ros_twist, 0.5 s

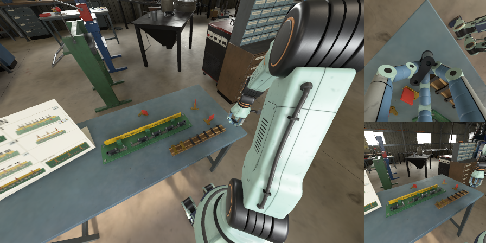R 283 -301 71, 0 0 -100, -32 95 0, 0, tips 0 -14 145, 5 2 145, -5 2 145. Base. Head -28 52. Camera 40 173 643, 54 -29 -79, -47 -88 0

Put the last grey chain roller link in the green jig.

twist: {linear: {x: 0.064, y: 0.225, z: 0.011}, angular: {x: 0.01, y: 0.00, z: 0.38}}
gripper: {position: 0.005}
thumb: {thumb_x: 0.000, thumb_y: 0.000, thumb_z: 0.000}
index: {index_x: 0.000, index_y: 0.000, index_z: 0.000}
middle: {middle_x: 0.000, middle_y: 0.000, middle_z: 0.000}
cmd_vel: {linear: {x: 0.000, y: 0.000}, angular: {z: 0.000}}
head: {pan: 0.00, tilt: 0.00}
